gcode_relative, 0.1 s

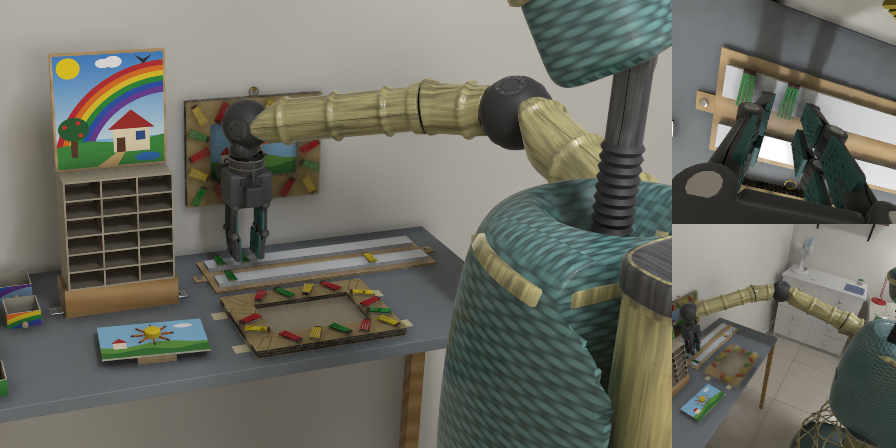R 953 -3 829, 0 0 -100, -12 -99 0, 30. Base. Camera -745 789 1641, 80 -46 -38, -49 -87 4

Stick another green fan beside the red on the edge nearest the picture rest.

G91 G1 X0.4 Y-0.1 Z-3.5
